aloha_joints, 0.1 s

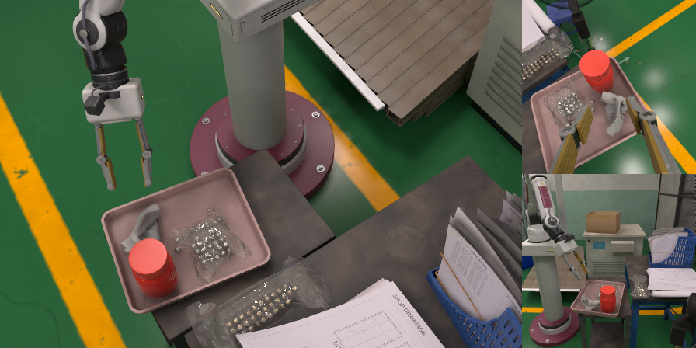R joints -32 38 110 -91 -17 -115, 504 402 156, 27 52 -81, 89 -46 0, 55. Camera 613 1122 1233, -25 -46 -85, -84 54 -5
[-0.560, 0.659, 1.919, -1.582, -0.305, -2.002, 0.38]

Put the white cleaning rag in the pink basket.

done
